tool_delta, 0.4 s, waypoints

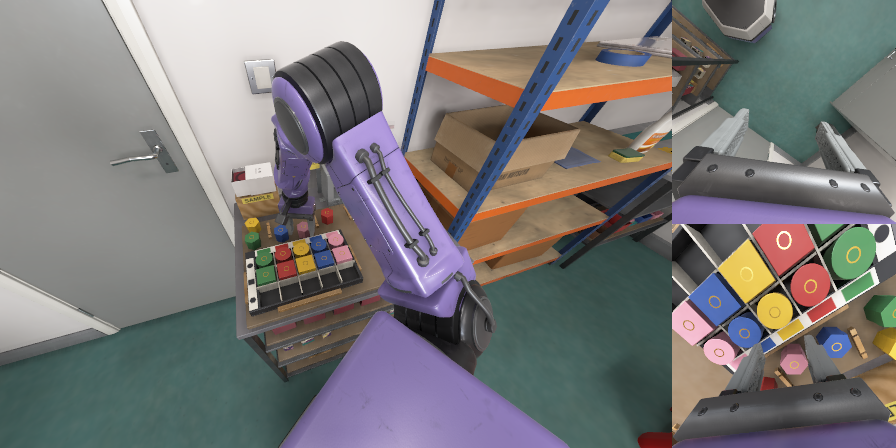R -108 524 470, 1 100 0, -99 1 10, 57. L -548 279 -149, 0 100 0, -64 0 -77, 94. Base. Head -50 47. Camera 1379, 0 73 69, 100 0 0

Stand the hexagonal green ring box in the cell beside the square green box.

R514648503499500466500 L500500500 B500500500
